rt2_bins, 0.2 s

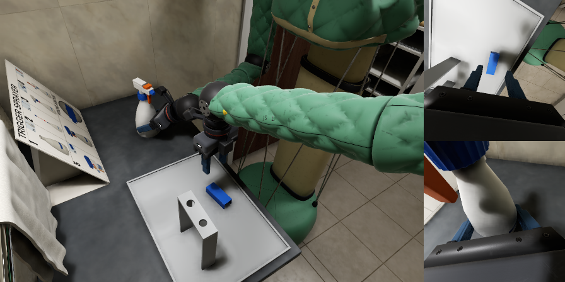R 604 -216 44, 49 -67 -56, -81 -59 0, 82. L 557 153 138, 0 0 -100, -99 -15 0, 50. Camera 851 546 693, -42 -59 -69, -83 55 4

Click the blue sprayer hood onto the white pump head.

0 128 128 128 128 128 128 87 126 143 97 129 129 127 139
